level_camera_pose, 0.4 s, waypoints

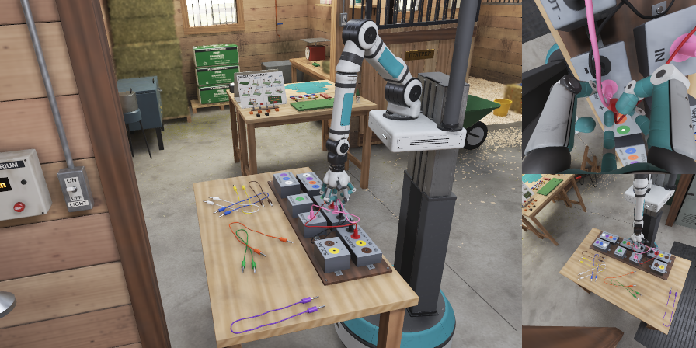R 269 801 1412, 1 100 0, -52 0 85, 44, tips 0 -31 147, 26 -8 108, 17 24 146, -18 25 147, -26 -8 108. Base. Camera 891, -2 42 91, 100 5 0
R567700603501600500448500585044t500500500i500500500m500500500r500500500l500500500 B500500500

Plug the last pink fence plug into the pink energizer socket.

R567680603500600500448500585045t500499500
